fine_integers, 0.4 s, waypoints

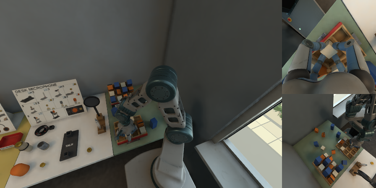R 344 146 60, 0 0 -100, 100 6 0, 36, tips 0 -28 157, 27 0 157, 0 27 157, -28 0 156. Base. Camera 18 141 780, 67 -19 -72, -27 -96 0
34417,14639,5978,-21577,-22827,-25,3584,0,-2752,15709,2750,0,15658,0,2731,15679,-2759,0,15649,0,0,0

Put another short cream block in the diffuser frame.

34427,14659,5103,-21582,-22825,-47,3309,0,-2752,15704,2707,0,15646,0,2686,15676,-2714,0,15646,3,3,0
